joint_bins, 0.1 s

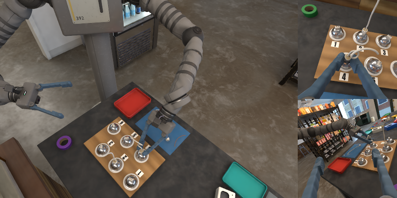R joints 20 54 -31 108 -57 51 -80, 497 -132 180, 24 97 -7, 94 -25 -25, 124. L joints 69 39 -80 73 111 -50 160, 712 148 60, 39 -57 -72, -83 -56 0, 16. Camera 1002 81 756, -61 16 -78, 21 98 4

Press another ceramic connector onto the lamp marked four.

128 128 128 128 128 128 128 255 129 128 126 130 124 130 134 0
